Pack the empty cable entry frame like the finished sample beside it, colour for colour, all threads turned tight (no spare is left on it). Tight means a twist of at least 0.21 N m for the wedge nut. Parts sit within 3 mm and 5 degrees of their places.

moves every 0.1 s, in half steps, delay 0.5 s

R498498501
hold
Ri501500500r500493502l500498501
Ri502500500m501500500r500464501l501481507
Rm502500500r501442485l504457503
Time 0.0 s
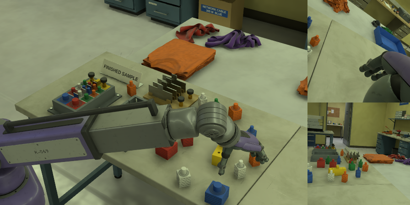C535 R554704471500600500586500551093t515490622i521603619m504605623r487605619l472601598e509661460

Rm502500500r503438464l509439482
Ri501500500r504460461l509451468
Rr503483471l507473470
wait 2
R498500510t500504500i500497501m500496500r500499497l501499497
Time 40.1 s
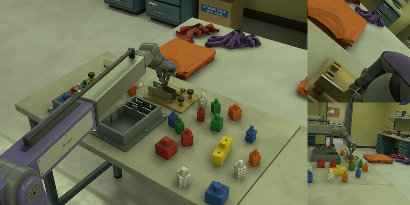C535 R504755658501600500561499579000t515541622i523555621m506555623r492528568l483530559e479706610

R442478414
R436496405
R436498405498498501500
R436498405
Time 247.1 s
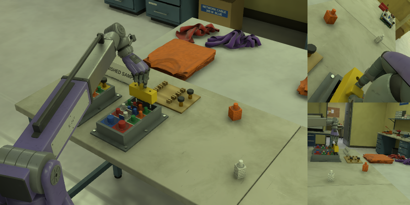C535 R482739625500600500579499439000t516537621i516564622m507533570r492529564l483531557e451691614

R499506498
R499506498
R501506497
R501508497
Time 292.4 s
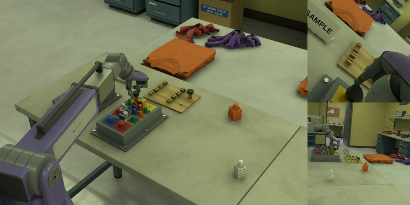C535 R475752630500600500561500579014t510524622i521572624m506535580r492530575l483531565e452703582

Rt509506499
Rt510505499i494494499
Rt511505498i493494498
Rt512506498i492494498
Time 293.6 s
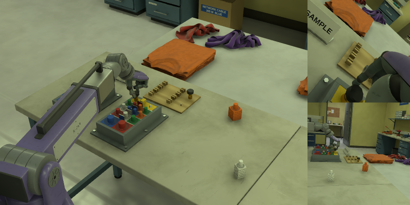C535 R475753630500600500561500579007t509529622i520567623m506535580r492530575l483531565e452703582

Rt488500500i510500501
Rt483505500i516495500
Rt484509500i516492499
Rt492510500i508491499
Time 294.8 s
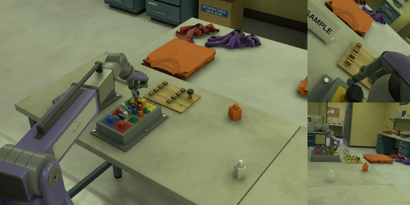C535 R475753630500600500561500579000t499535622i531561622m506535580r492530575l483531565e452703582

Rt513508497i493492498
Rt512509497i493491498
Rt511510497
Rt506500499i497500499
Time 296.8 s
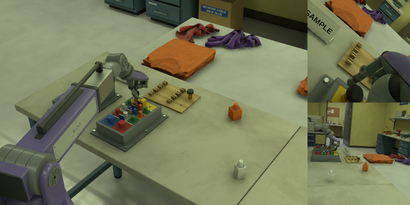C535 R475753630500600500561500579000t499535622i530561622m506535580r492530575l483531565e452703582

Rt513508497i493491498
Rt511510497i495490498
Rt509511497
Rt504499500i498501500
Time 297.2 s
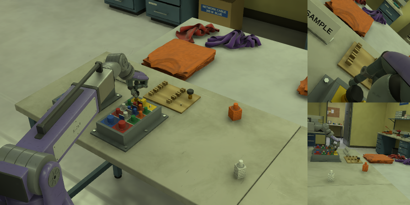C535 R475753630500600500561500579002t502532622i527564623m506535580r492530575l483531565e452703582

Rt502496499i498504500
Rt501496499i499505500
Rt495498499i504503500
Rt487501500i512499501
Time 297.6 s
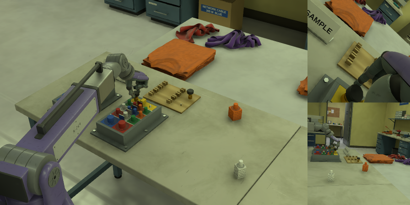C535 R475753630500600500561500579008t513528623i517568623m506535580r492530575l483531565e452703582

Rt482506500i516494500
Rt484508500i514492499
Rt494510500i506491499
Rt503511499i498490498
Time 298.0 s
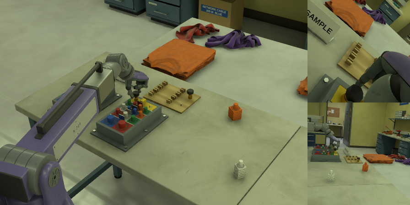C535 R475753630500600500561500579013t516525622i515570623m506535580r492530575l483531565e452703582

Rt509512499i494489498
Rt509507499i494492498
Rt509506500
Rt509505499i494493499
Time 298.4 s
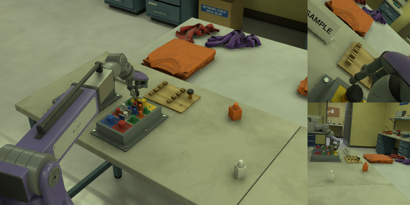C535 R475753630500600500561500579007t499528622i531567623m506535580r492530575l483531565e452703582

Rt510505498i493493498
Rt511506498i492493498
Rt512506497i492493498
Rt513508497i493492498
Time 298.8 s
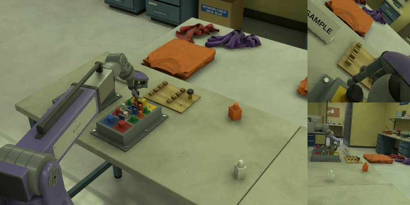C535 R475753630500600500561500579000t500535622i530561622m506535580r492530575l483531565e452703582

Rt512509497i493491498
Rt510511497i496490498
Rt505500500i497501500
Rt503497499i499503500
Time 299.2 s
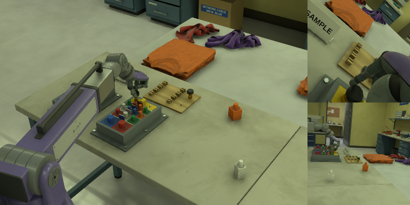C535 R475753630500600500561500579003t503531622i525564623m506535580r492530575l483531565e452703582

Rt502496499i499505500
Rt498497499i502503500
Rt490499500i509501501
Rt484504500i515496500
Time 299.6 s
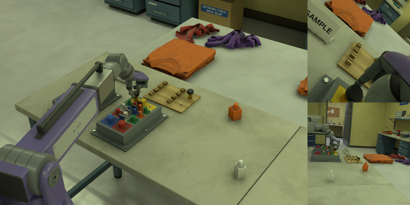C535 R475753630500600500561500579008t514528623i516567623m506535580r492530575l483531565e452703582

Rt483508500i516492499
Rt490510500i509491499
Rt499510500i501491499
Rt507511499i495489498
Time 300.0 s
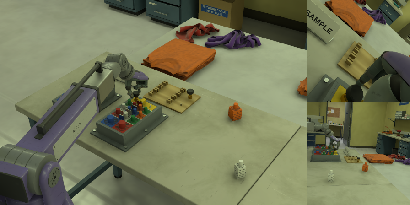C535 R475753630500600500561500579014t516524622i515571623m506535580r492530575l483531565e452703582

Rt509511499i494489498
Rt509506499i495493498
Rt509506499i494493499
Rt510505499i493494499
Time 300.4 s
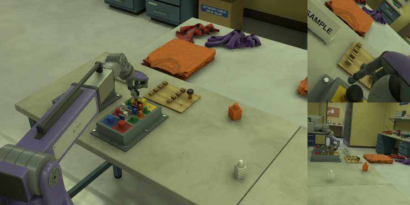C535 R475753630500600500561500579005t498530622i533565623m506535580r492530575l483531565e452703582

Rt511506498i492494498
Rt513506497i492494498
R500500496t513507497i492493498
Rt512509497i493491498
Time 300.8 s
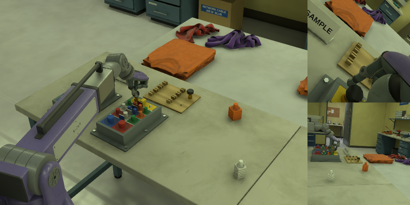C535 R475753630500600500561500579000t500535622i531560622m506535580r492530575l483531565e452703582

Rt511510497i495490498
hold
Rt504498500i498502500
R499498498t502495499i499505500
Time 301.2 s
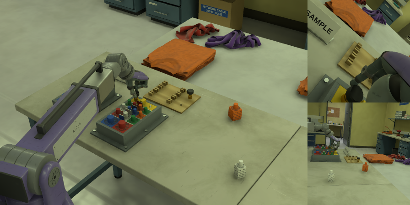C535 R475753630500600500561500579005t505531622i524565623m506535580r492530575l483531565e452703582

Rt500496499
Rt493498500i506502501
Rt486502500i513498501
Rt482507500i517493500
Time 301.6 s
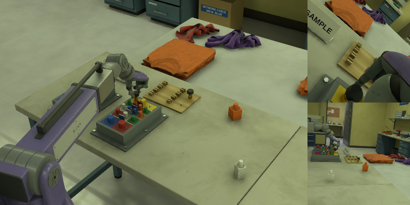C535 R475753630500600500561500579008t515528623i516568623m506535580r492530575l483531565e452703582

Rt487509500i513491499
Rt495510500i504491499
Rt504511499i496490498
Rt508511499i493489498
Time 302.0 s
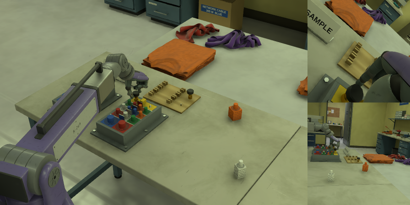C535 R475753630500600500561500579014t515524622i516572623m506535580r492530575l483531565e452703582

Rt509507499i494492498
Rt509506499
Rt510505499i495493499
Rt511505498i493494498
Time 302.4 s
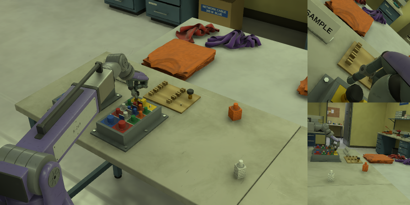C535 R475753630500600500561500579002t497532622i533563623m506535580r492530575l483531565e452703582

Rt512506498i492494498
Rt513507497i492493498
Rt513508497i493492498
Rt512510497i494491498
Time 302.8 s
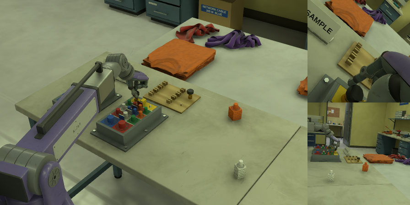C535 R475753630500600500561500579000t500534622i529561623m506535580r492530575l483531565e452703582

hold
Rt505499500i497501500
Rt503496499i498504500
Rt502496499i499505500
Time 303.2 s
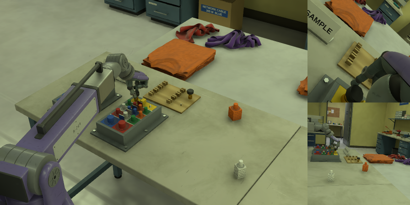C535 R475753630500600500561500579006t506530622i523566623m506535580r492530575l483531565e452703582

R499498498t497497499i503503500
Rt488500500i510500501
Rt483505500i516495500
Rt483509500i515492499
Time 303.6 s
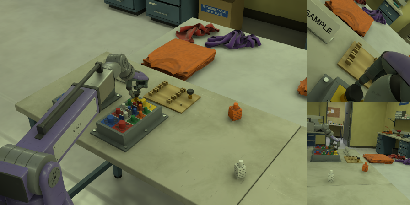C535 R475753630500600500561500579009t514528623i516568623m506535580r492530575l483531565e452703582

Rt492510500i508491499
Rt501511500i499490499
Rt508511499i494489498
Rt510508499i494491498
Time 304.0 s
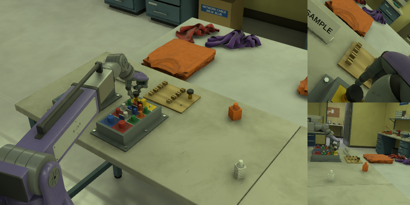C535 R475753630500600500561500579015t512524622i519572623m506535580r492530575l483531565e452703582

Rt509506499
Rt509506499i494493499
Rt510505498i493493498
Rt511505498i492493498
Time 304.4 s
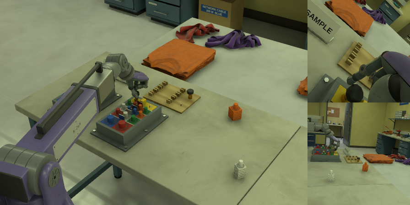C535 R475753630500600500561500579000t498534622i532562623m506535580r492530575l483531565e452703582

Rt512506498i492492498
Rt513507497i493492498
Rt512509497i493491498
Rt510510497
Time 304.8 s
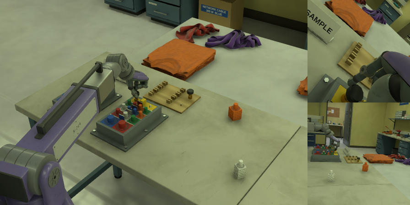C535 R475753630500600500561500579000t501534622i530562623m506535580r492530575l483531565e452703582

Rt505500500i496500500
Rt503498499i498502500
Rt503496499i499505500
Rt500497499i501504500
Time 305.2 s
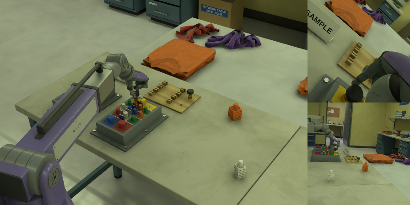C535 R475753630500600500561500579007t508529622i521567623m506535580r492530575l483531565e452703582

Rt492498500i508501501
Rt484503500i514497500
Rt482508500i516492499
Rt488509500i511491499
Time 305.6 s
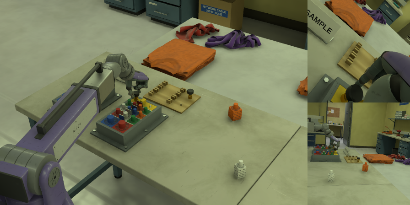C535 R475753630500600500561500579010t515527623i515569623m506535580r492530575l483531565e452703582

Rt498510500i503491499
Rt506511499i496490498
Rt509511499i493489498
Rt509507499i494492498
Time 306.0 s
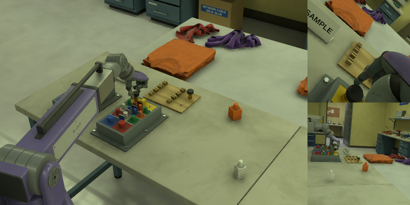C535 R475753630500600500561500579014t509524622i522571624m506535580r492530575l483531565e452703582

Rt509506499i494493498
Rt510505499i494493499
Rt511506498i493494498
Rt512506497i492494498
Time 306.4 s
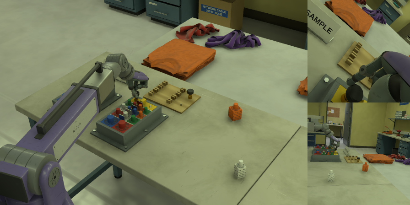C535 R475753630500600500561500579000t499534622i532561622m506535580r492530575l483531565e452703582

Rt513507497i492493498
Rt512509497i492492498
Rt511510497
hold
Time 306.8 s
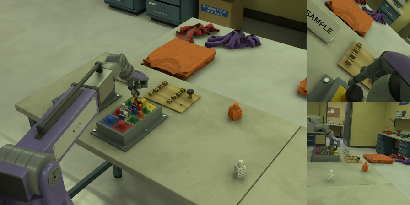C535 R475753630500600500561500579000t501533622i528562623m506535580r492530575l483531565e452703582

Rt504499499i498501500
Rt502496499i498505500
Rt501496499
Rt495497500i504503501
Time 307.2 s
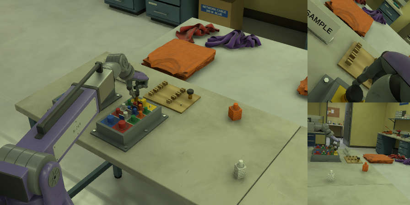C535 R475753630500600500561500579007t510528622i520567623m506535580r492530575l483531565e452703582

Rt487501500i512499501
Rt483506500i517494500
Rt485509500i515492499
Rt494510500i506491499
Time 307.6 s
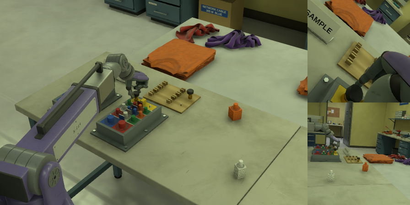C535 R475753630500600500561500579011t516526622i515569623m506535580r492530575l483531565e452703582

Rt503511499i498490498
Rt508512499i493488498
Rt509507499i494492498
Ri494493499
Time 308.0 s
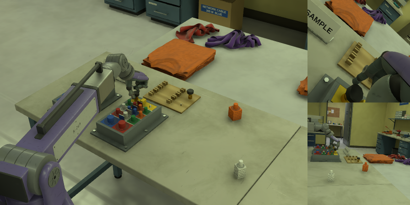C535 R475753630500600500561500579012t504525622i526570624m506535580r492530575l483531565e452703582

Rt509505499i494493499
Rt510505498i493494498
Rt512506498i493494498
Rt513507497i492493498
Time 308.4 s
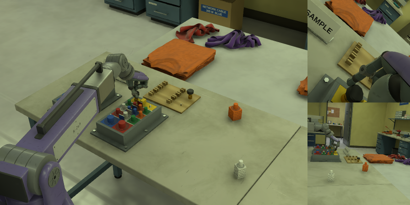C535 R475753630500600500561500579000t500535622i531561622m506535580r492530575l483531565e452703582

Rt513508497i493492498
Rt512509497i493491498
Rt510510497
Rt505500500i497500500
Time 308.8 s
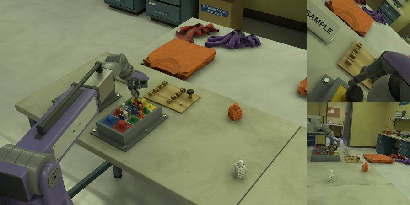C535 R475753630500600500561500579001t502533622i527563623m506535580r492530575l483531565e452703582

Rt503497499i499503500
Rt502496499i499505500
Rt498497499i502504500
Rt490499500i509501501
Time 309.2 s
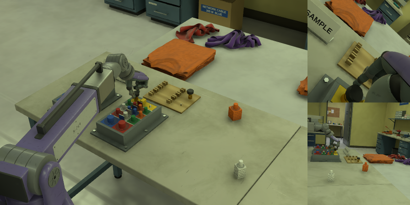C535 R475753630500600500561500579008t512528622i518567623m506535580r492530575l483531565e452703582

Rt483504500i515496500
Rt483508500i516492499
Rt490510500i509491499
Rt500511500i501491499
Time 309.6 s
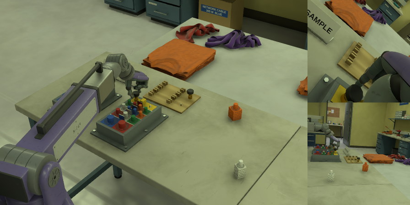C535 R475753630500600500561500579012t516525622i515570623m506535580r492530575l483531565e452703582

Rt507511499i495489498
Rt508511499i493489498
Rt508506499i494492498
Rt509506499i494493498
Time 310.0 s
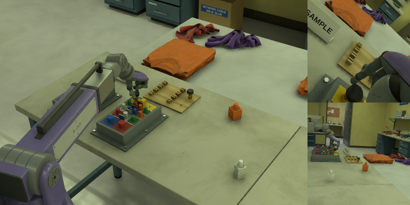C535 R475753630500600500561500579010t501527622i529568623m506535580r492530575l483531565e452703582

Rt510505499i494494499
Rt512505498i493494498
Rt513506498i493494498
Rt513507497i492492498
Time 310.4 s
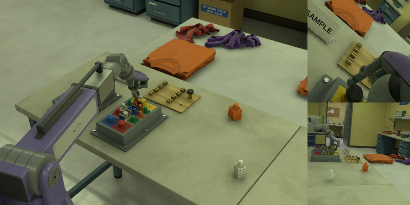C535 R475753630500600500561500579000t500535622i531561622m506535580r492530575l483531565e452703582

Rt512509497i493491498
Rt511510497i494490498
Rt510510497
Rt505498500i498502500
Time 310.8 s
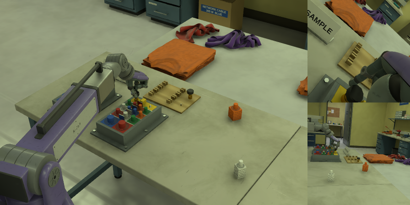C535 R475753630500600500561500579002t503532622i527564623m506535580r492530575l483531565e452703582

R499498498t503495499i499505500
Rt501496499
Rt494498500i506502501
Rt486502500i513498501
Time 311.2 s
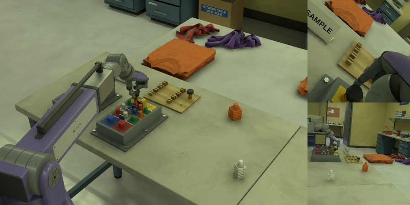C535 R475753630500600500561500579008t512528623i517568623m506535580r492530575l483531565e452703582

Rt482507500i516493500
Rt486509500i512491499
Rt495510500i504491499
Rt504511499i497490498
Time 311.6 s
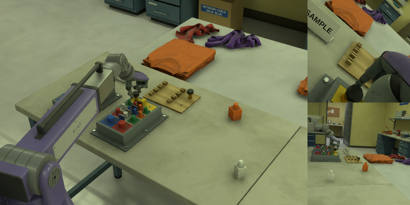C535 R475753630500600500561500579014t516524622i515571623m506535580r492530575l483531565e452703582

Rt509512499i494489498
Rt510507499i495492498
Ri495493498
Rt510505499i494494499
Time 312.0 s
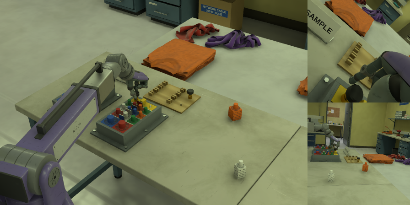C535 R475753630500600500561500579006t498529622i531566623m506535580r492530575l483531565e452703582

Rt511505498i493494498
Rt513505498i492494498
Rt515505498i492494498
Rt516506498i492493498
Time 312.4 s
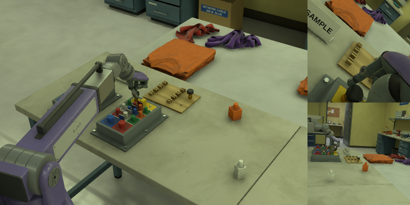C535 R475753630500600500561500579000t500535622i530561622m506535580r492530575l483531565e452703582

Rt516507498i493491498
hold
Rt511506498i498491498
Rt510500500i499498500
Rt510493500i499505500
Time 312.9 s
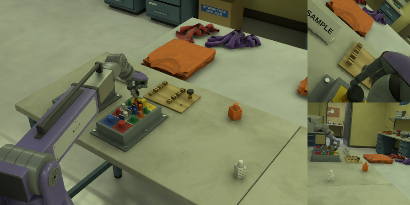C535 R475753630500600500561500579003t502532621i524565623m506535580r492530575l483531565e452703582

Rt510493501i499506500
R497498499t504496500
hold
Ri500501500
